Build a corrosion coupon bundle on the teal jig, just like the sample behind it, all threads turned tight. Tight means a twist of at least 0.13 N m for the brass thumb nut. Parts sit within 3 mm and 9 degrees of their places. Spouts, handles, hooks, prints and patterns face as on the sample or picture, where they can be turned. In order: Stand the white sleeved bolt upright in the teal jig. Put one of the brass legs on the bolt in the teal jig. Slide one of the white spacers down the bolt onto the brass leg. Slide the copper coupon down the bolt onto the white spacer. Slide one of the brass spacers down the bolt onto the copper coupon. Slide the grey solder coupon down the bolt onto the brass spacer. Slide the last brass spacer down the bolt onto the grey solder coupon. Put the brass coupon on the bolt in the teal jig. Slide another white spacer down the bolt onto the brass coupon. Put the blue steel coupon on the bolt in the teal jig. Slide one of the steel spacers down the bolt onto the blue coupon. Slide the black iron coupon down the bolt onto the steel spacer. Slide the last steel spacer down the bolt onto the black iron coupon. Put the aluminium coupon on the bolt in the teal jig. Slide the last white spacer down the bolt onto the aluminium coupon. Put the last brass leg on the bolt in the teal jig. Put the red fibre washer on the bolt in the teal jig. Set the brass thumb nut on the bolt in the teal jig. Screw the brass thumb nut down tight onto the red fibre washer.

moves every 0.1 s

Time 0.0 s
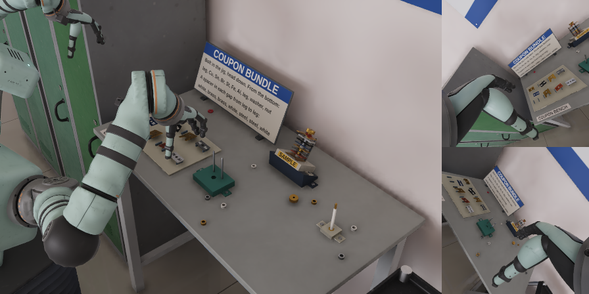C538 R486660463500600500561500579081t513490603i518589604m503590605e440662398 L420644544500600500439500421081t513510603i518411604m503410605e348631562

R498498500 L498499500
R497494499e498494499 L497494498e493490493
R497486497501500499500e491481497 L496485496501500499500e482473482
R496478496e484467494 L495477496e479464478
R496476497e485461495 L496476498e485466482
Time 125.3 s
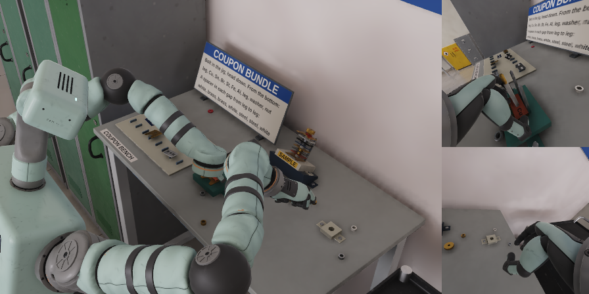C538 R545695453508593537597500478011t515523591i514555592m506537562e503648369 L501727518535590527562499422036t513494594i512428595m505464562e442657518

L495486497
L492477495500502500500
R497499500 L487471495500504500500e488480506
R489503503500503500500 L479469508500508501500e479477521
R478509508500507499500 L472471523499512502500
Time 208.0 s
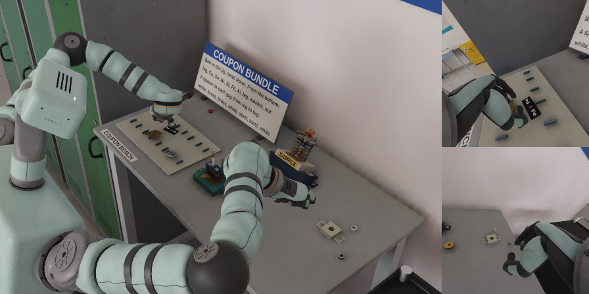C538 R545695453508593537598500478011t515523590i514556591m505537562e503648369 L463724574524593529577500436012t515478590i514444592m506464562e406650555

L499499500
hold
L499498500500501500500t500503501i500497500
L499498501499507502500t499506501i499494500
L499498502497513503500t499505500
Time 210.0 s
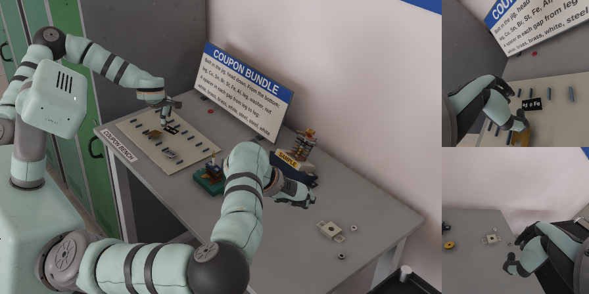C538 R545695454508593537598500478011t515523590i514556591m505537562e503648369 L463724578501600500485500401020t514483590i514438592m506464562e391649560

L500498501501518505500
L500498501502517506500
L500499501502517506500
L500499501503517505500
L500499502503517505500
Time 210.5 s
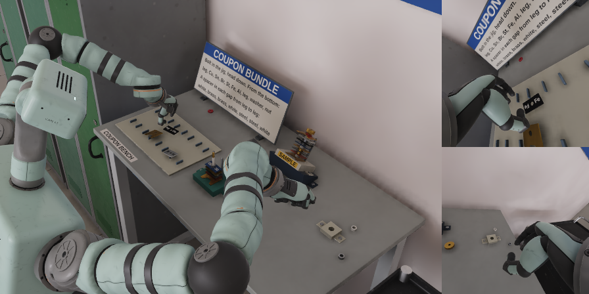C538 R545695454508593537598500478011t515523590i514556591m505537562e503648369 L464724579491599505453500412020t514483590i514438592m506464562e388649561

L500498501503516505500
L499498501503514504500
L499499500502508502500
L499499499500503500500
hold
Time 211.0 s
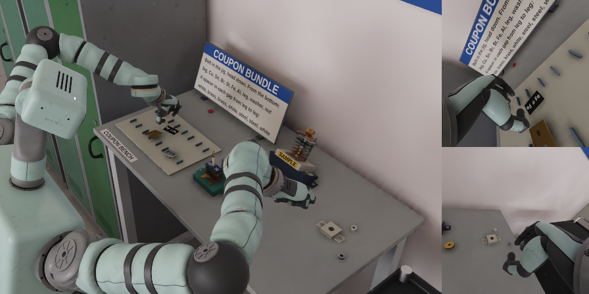C538 R545695454508593537598500478011t515523590i514556591m505537562e503648369 L464724579487598511436500423020t514483590i514438592m506464562e386649561

hold
L504507496
L508516492
L507518492
L504516495
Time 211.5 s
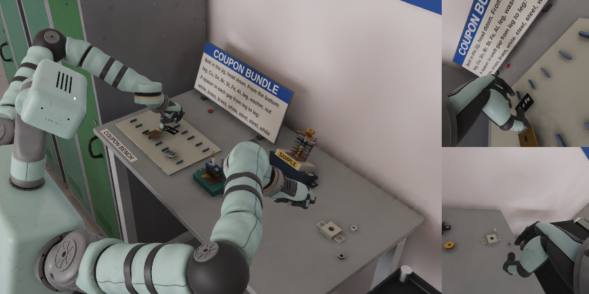C538 R545695454508593537598500478011t515523590i514556591m505537562e503648369 L467730577486598511436500423020t514483590i514438592m506464562e391651561

L501512497
L500508499
L499504500
hold
hold
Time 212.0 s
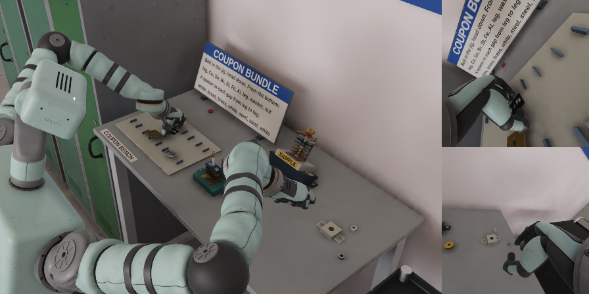C538 R545695453508593537598500478011t515523590i514556591m505537562e503648369 L467734576487599511436500423020t514483590i514438591m506464562e393653562

hold
Lt501495500i501505500
hold
hold
Li500504501
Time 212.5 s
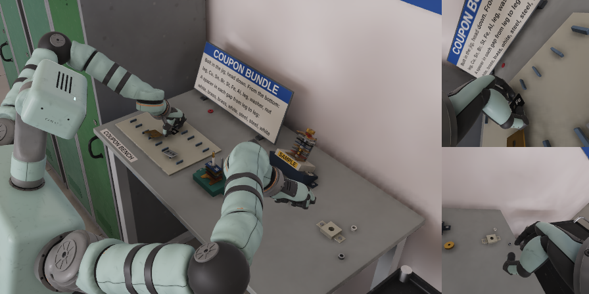C538 R545695454508593537598500478011t515523590i514556591m505537562e503648369 L468734576487599511436500423014t514479590i515442591m506464562e393653562

Li500504501
Lt500499500i500504501
Lt500498500i500504501
Lt500501500i500500501
Lt500498499i500502499m500500499
Lt500497499m500500497
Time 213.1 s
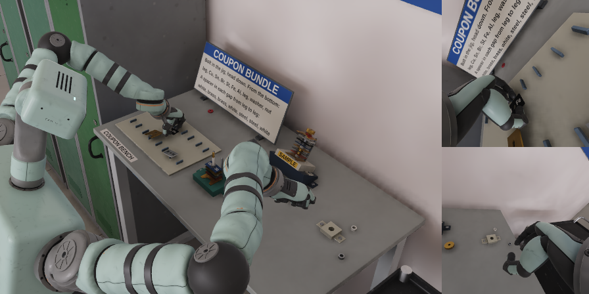C538 R545695453508593537598500478011t515523590i514556591m505537562e503648369 L468734576487599511436500423011t514478590i515446591m506464562e393653562

Lt500496499i500503499
Lm500500497
Lm500500497
hold
hold
L498497500m500500498
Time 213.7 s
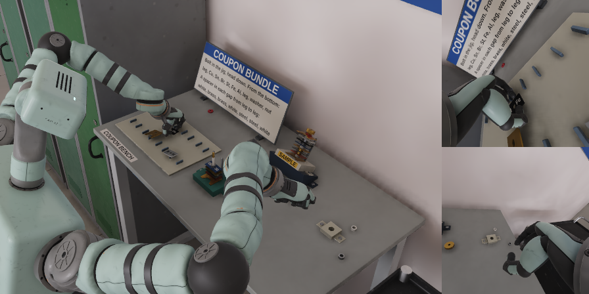C538 R545695453508593537598500478011t515523590i514556591m505537562e503648369 L467734576487599511436500423011t514477590i515445591m506463557e393653562

L498492500
L499486500500502500500i501505499
L499482498500506500500t501496499m500499498
L500486491501511500500
L502492484500515500500
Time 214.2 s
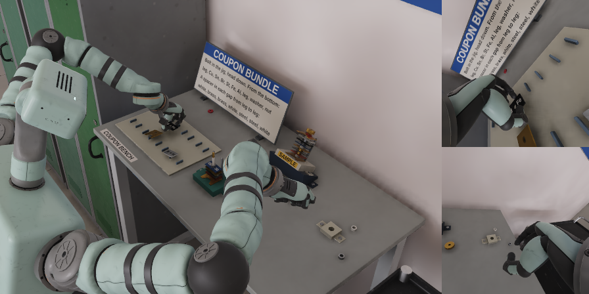C538 R545695454508593537598500478011t515523590i514556591m505537562e503648369 L468728574488598513427500432011t515477591i515446592m506462554e389651561

L504496479500517500500t500495498m500500498
L504498477500518500500
L504501477500518500500
L503503478500517500500
L502508484499512500500
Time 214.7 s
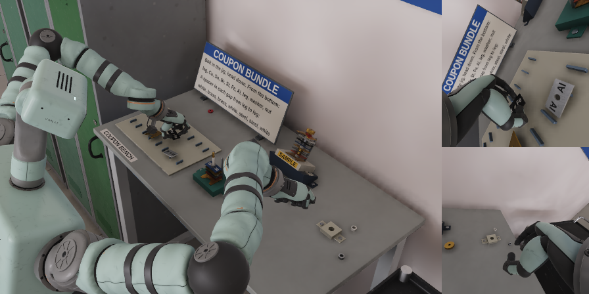C538 R545695454508593537598500478011t515523590i514556591m505537562e503648369 L470729562492598516409500459011t515477591i515446592m506463553e387651562

L501512491499506500500
L500511496
L499507499500501499500
L499503499
hold
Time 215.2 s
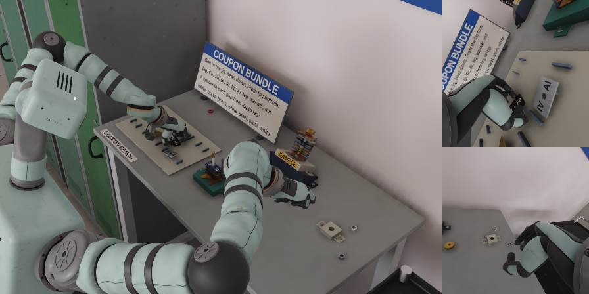C538 R545695454508593537598500478011t515523590i514556591m505537562e503648369 L471734561494598516407500462011t515477591i515446592m506463553e389654563

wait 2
Lt500497499
Lt500499500i500501500
Lt500501500i500499500
Lt500502500i500498500
Lt500503500i500497500
Lt500503500i500497500
Lt499504500i499495500
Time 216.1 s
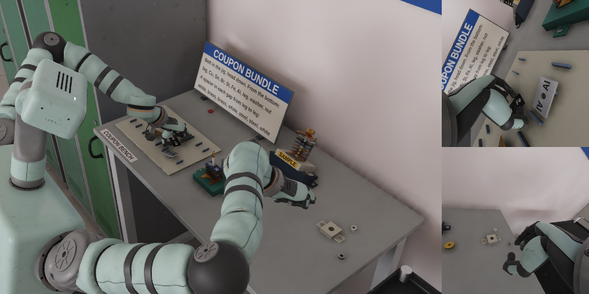C538 R545695454508593537598500478011t515523590i514556591m505537562e503648369 L471734561494599516407500462014t515480591i515444591m506463553e389654563

Li499495500
Li499495501
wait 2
L499498500
hold
L499497500
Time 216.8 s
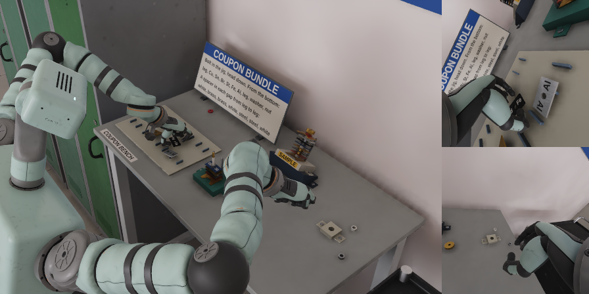C538 R545695454508593537598500478011t515523590i514556591m505537562e503648369 L471734561494598516407500462020t514483591i514438592m506463553e389654563

Li500501500
Lt500499500m500501503
L499498500m500501506
Lm500501506
Lm500500505
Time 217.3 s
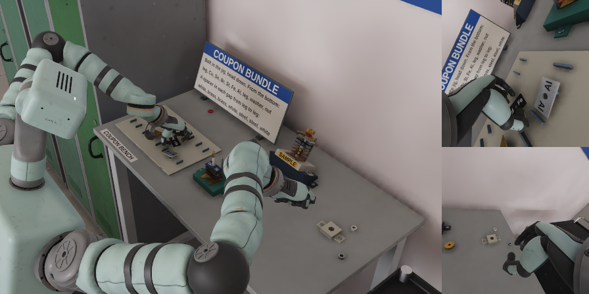C538 R545695454508593537598500478011t515523590i514556591m505537562e503648369 L471733561494598516407500462018t514482591i514439592m506464558e389653563

L499498499t500503500i500497500m500500504
L499493499t499508500i499492499
L499488499500499500500t499510502i499490501
L498489500497493499500m499500501
L498493501495486498500e504497498
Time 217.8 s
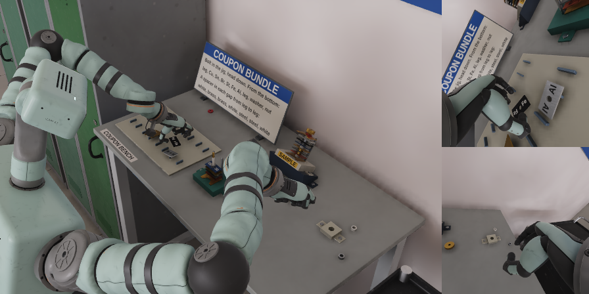C538 R545695454508593537598500478011t515523590i514556591m505537562e503648369 L471730561494599514409500458032t513491592i513430593m506464562e388652562

L499495501494483497500e506498498
L499495500495482496500t500501500
L499496500495482496500
L498496500495483496500
L497496500495483495500
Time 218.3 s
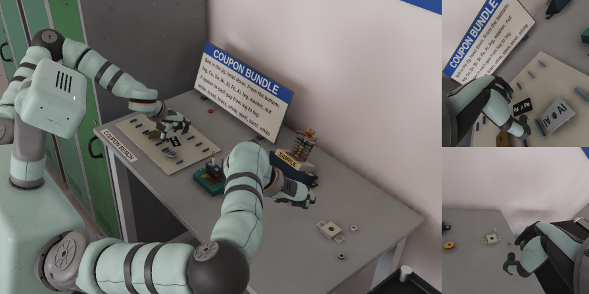C538 R545695454508593537598500478011t515523590i514556591m505537562e503647369 L471728561498600502428500431034t513492593i513429593m505464562e389651562

L497496501496483495500
L497496501496483495500
L497496500496483494500
L496496500497483494500
L496497500497483494500
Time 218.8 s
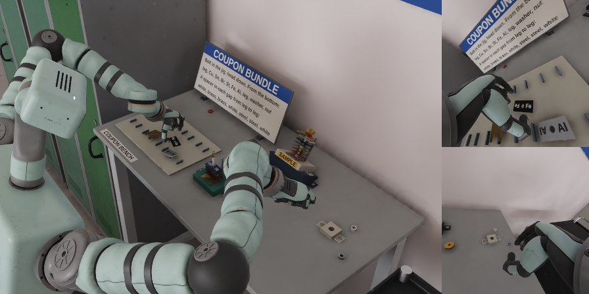C538 R545695454508593537598500478011t515523590i514556591m505537562e503647369 L470727561509599495454500411034t513492593i513429593m505464562e389652562

L497497499498483494500
L496497499498483494500
L496496500498483494500
L496496500499482493500
L496497499500482493500
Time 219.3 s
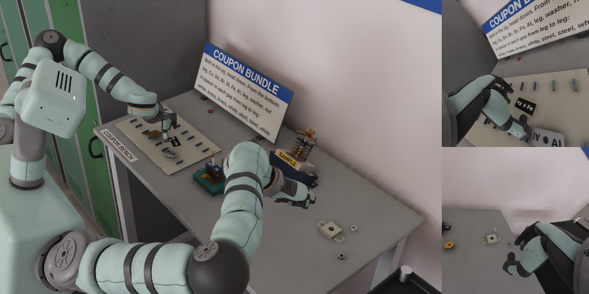C538 R545695454508593537598500478011t515523590i514556591m505537562e503647369 L469726561523597497486500401034t513492593i513429593m505464562e391652561

L496497499500483494500
L496497499500483494500
L496497499500483493500
L496497499501483493500
L496497499502483494500
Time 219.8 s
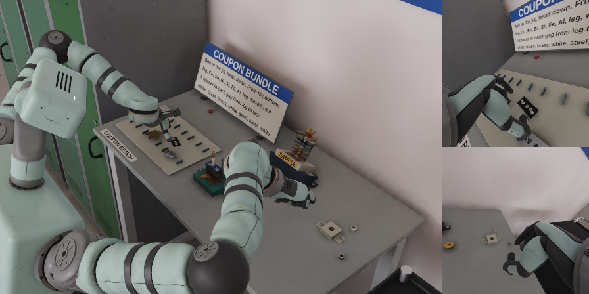C538 R545695454508593537598500478011t515523590i514556591m505537562e503647369 L467725561535593507519500402034t513492593i513429593m505464562e395652560

L496497499502484494500
L496497499502486495500
L498498499501492497500
hold
hold
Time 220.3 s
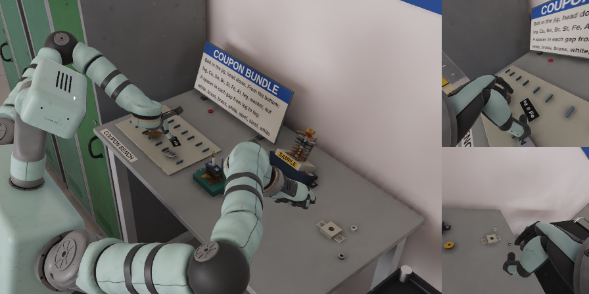C538 R545695454508593537598500478011t515523590i514556591m505537562e503647369 L467724561539590516538500408034t513492593i513429593m505464562e398651559

L504507502
L509516504
L508519504
L505517503
L502512502
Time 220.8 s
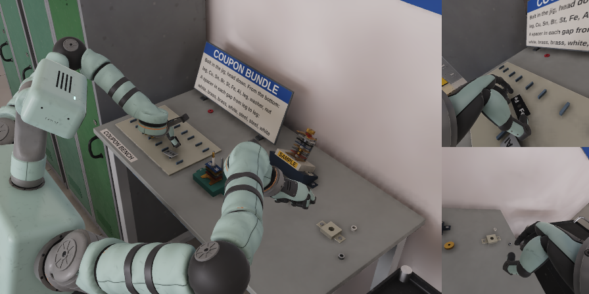C538 R545695454508593537598500478011t515523590i514556591m505537562e503647369 L470732563539591516538500408034t513492593i513429593m505464562e403656559

L499508500
L498504499t501500500
Lt500501501
Lt499501501
Lt498501501i499501501
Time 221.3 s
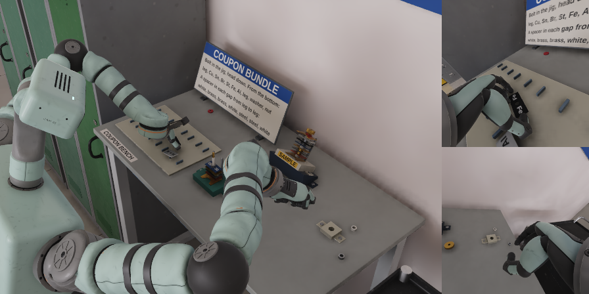C538 R545695453508593537598500478011t515523590i514556591m505537562e503647369 L470734563540590516538500407033t514492592i514428593m505464562e404658559

Lt498498499i499504499
Lt499495499i500506499
hold
Li500505500
Lt499494499i500505500
Lt499495500i499500500
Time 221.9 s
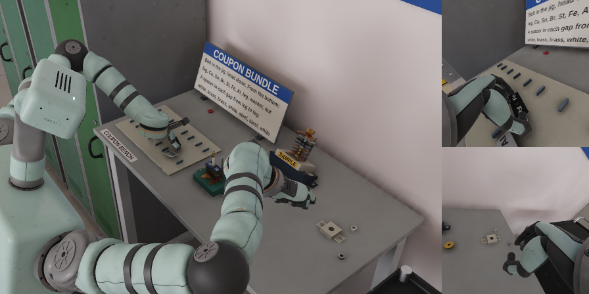C538 R545695453508593537598500478011t515523590i514556591m505537562e503647369 L470734563540590516538500407027t515488591i513434591m505464562e404658559

Lt499497500i500502500
Lt499495499i500504499m501500498
Lm501500497
hold
Lm500500497
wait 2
L498497501m500500498
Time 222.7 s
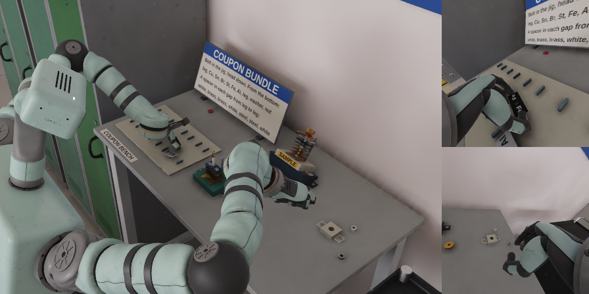C538 R545695453508593537598500478011t515523590i514556591m505537562e503647369 L471734563539590516538500407027t515488591i513433591m505464558e404658559

L498492501
L500485499
L502478494500498500500i501506499m500499498
L508473481500496500500
L516471468500495500500
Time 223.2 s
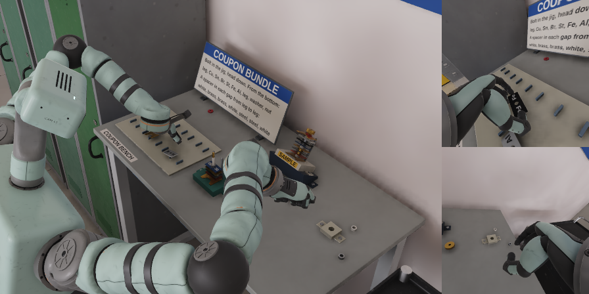C538 R545695454508593537598500478011t515523590i514556591m505537562e503647369 L472725559539591517541500409027t514487591i513433591m505463555e405653557

L520471461500494500500m500499498
L521472459500494500500
L521472458500494500500
L521474458500493500500
L521478457500493500500
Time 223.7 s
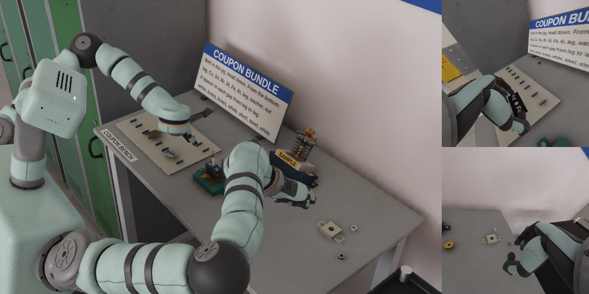C538 R545695454508593537598500478011t515523590i514556591m505537562e503647369 L484711537536591522551500414027t514487591i513433591m505462553e421644540

L522482456500494500500
L521488459500495500500
L518494464500495500500
L513498474499496499500
L508499483
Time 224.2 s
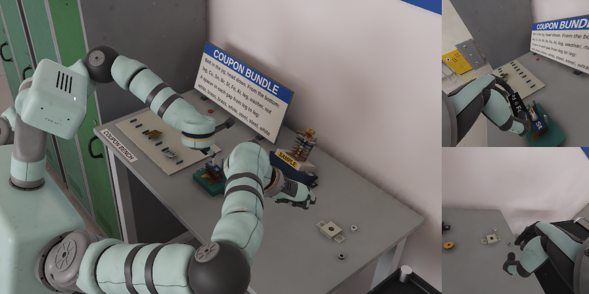C538 R545695453508593537598500478011t515523590i514556591m505537562e503647369 L495706516533591526560500420027t514487591i513433591m505462553e434644521

L503499492
hold
L499498500
hold
hold
L504499504501499500500
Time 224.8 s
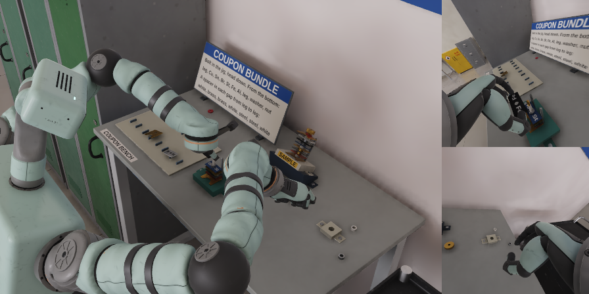C538 R545695453508593537598500478011t515523590i514556591m505537562e503647369 L497706514534591525560500420027t514487591i513433591m505462553e435644519

L509500508502499500500
L508502508502499500500
L506503506
L503504503501500499500
L499504501
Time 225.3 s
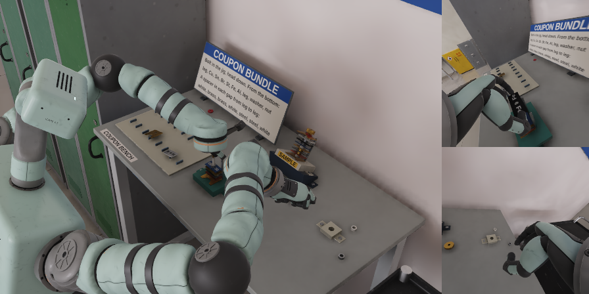C538 R545695453508593537598500478011t515523590i514556591m505537562e503647369 L501708517533590528562502421027t514487591i513433591m505462553e438647517

L498505500
L498506500
L498507500
L498507500
L498507500
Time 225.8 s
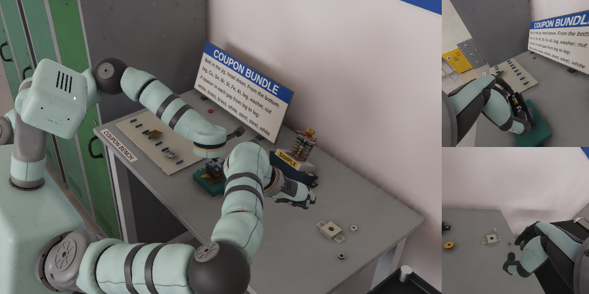C538 R545695453508593537598500478011t515523590i514556591m505537562e503647369 L501712517534590528561502421027t514487591i513433591m505462553e439650517

L499508500
L499509501
L498510501
L498508500
L498505500
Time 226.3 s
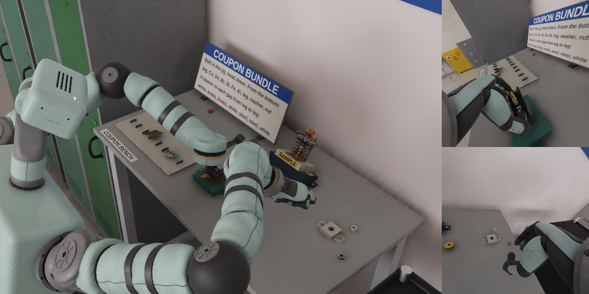C538 R545695453508593537598500478011t515523590i514556591m505537562e503647369 L501718518534590528562502421027t514487591i513433591m505462553e440653518

L498502500
hold
L499499500
hold
Lt500497500i500505499
Lt500499500i500502500
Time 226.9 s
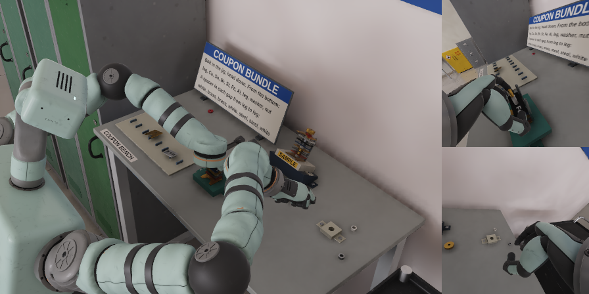C538 R545695453508593537598500478011t515523590i514556591m505537562e503647369 L501719517534590528561502421027t514487591i513433591m505462553e440654518

Lt500501500i500499500
Lt499501500i500498500
Lt498502500i500497500
Lt500505503i500495503m500501503
Lt500505503m500500505
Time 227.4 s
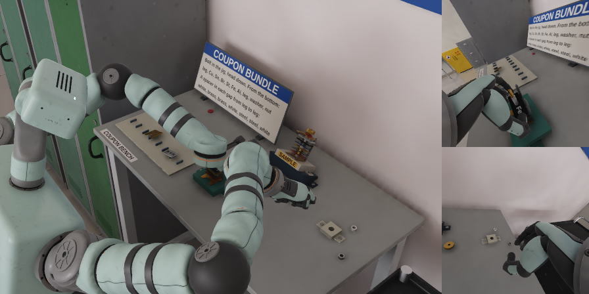C538 R545695453508593537598500478011t515523590i514556591m505537562e503647369 L501719518534590528561502421032t513491592i513429593m505463554e440654518

Lm500500505
Lm500500505
L498498500m500501504
L498497500m500501504
L499496500
